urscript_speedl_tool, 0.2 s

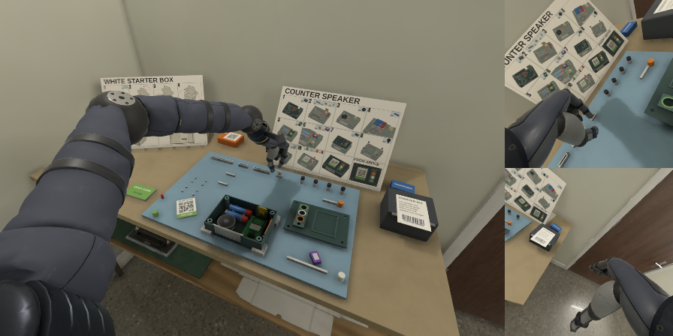R 500 247 125, 0 100 0, 54 0 84, 96, tips 15 -12 123, 21 106 124, 4 106 125, -13 107 122, -28 104 102. L 79 467 628, 0 100 -1, -76 -1 -65, 8, tips 15 -30 125, 15 -64 126, 6 -43 74, -10 -40 66, -22 -39 59. Base. Head 33 37. Camera 559, 0 60 80, 100 0 0

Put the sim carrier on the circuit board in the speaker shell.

speedl(in_tool([0.000, 0.000, 0.000, 0.00, 0.00, 0.00]), a=5) # right
rq_move(0) # right
set_thumb([0.000, 0.000, 0.000]) # right
set_index([0.000, 0.000, 0.000]) # right
set_middle([0.000, 0.000, 0.000]) # right
set_ring([0.000, 0.000, 0.000]) # right
set_little([0.000, 0.000, 0.000]) # right
speedl(in_tool([-0.054, -0.107, 0.016, 0.01, 0.01, -0.92]), a=5) # left
rq_move(233) # left
set_thumb([0.000, 0.000, 0.000]) # left
set_index([0.000, 0.000, 0.000]) # left
set_middle([0.000, 0.000, 0.000]) # left
set_ring([0.000, 0.000, 0.000]) # left
set_little([0.000, 0.000, 0.000]) # left
set_base([0.000, 0.000, 0.00])
set_head([0.00, 0.00])
